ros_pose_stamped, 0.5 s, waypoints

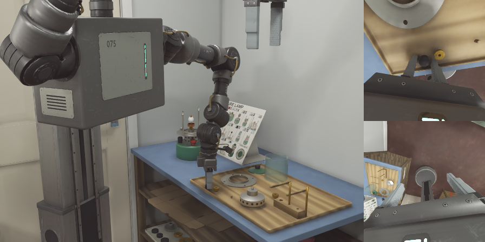R 555 -102 607, 0 0 -100, 0 -100 0, 110. L 130 469 25, -1 0 -100, 58 -81 -1, 36. Base. Camera 832 -853 639, -51 83 -23, 85 52 -2
right_pose: {position: {x: 0.5550, y: -0.1024, z: 0.6071}, orientation: {x: -1.000, y: 0.001, z: 0.001, w: 0.001}}
right_gripper: {position: 0.1100}
left_pose: {position: {x: 0.1296, y: 0.4694, z: 0.0246}, orientation: {x: -0.952, y: -0.305, z: 0.003, w: 0.003}}
left_gripper: {position: 0.0360}
base: {forward: 0.0000, left: 0.0000, turn_left: 0.000}

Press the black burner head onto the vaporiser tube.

right_pose: {position: {x: 0.5551, y: -0.1026, z: 0.6070}, orientation: {x: -1.000, y: 0.001, z: 0.001, w: 0.001}}
left_pose: {position: {x: 0.1300, y: 0.4698, z: 0.0210}, orientation: {x: -0.952, y: -0.306, z: 0.002, w: -0.004}}
left_gripper: {position: 0.0000}
base: {forward: 0.0000, left: 0.0000, turn_left: -0.001}
